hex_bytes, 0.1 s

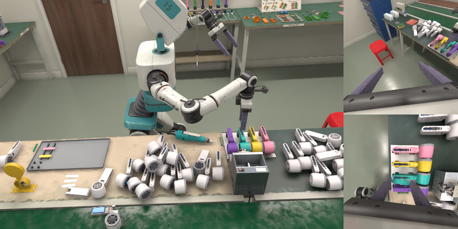R 304 889 1049, -1 100 0, -13 0 -99, 65. L 321 707 1531, 60 71 -38, -54 0 -84, 128. Base. Camera 1752, -4 61 79, 100 6 0

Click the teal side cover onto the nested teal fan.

8097F68057FF7FE7AA869800800800800800800000800800800
